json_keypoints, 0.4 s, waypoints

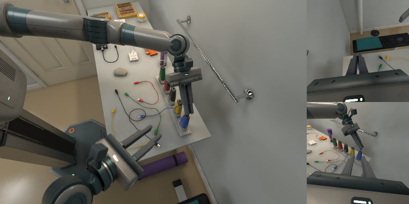R 570 -334 257, 78 42 -46, 47 -88 0, 30. L 747 -266 180, -1 -71 -71, -100 0 2, 8. Camera 530 -470 697, 15 48 -86, 95 -31 -1
{"right": {"points": [476.5, -384.7, 313.0, 558.4, -312.4, 257.5, 582.1, -356.6, 257.4]}, "left": {"points": [748.0, -181.3, 264.8, 732.8, -266.0, 180.1, 760.6, -266.0, 179.7]}}

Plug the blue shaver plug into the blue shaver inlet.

{"right": {"points": [476.8, -383.9, 312.9, 558.8, -312.0, 257.0, 582.3, -356.2, 256.9]}, "left": {"points": [750.3, -180.1, 251.1, 739.7, -264.7, 166.0, 759.7, -264.8, 166.0]}}
